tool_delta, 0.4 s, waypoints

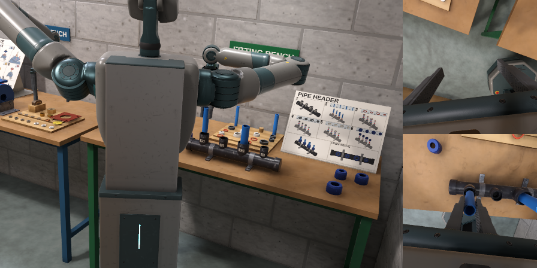R 64 533 1657, 0 100 0, 89 0 -45, 24. L -621 539 1746, 0 100 0, 100 0 6, 128. Base. Camera 717, 3 35 94, 100 -8 0

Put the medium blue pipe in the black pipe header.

R501500506500500500477 L500500500 B500500500
